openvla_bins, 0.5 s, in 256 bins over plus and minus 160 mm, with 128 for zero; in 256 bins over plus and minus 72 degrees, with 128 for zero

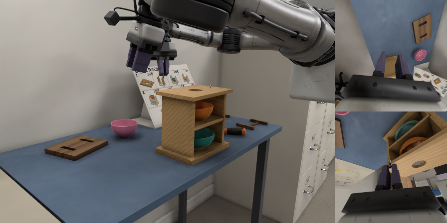R -14 -144 966, 7 99 -13, 97 -4 23, 8. L -78 -118 686, -30 91 28, -49 -40 77, 26. Base. Camera 368, 1 -97 -24

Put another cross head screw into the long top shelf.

148 150 46 128 151 134 0 128 128 128 128 128 128 69 128 128 128
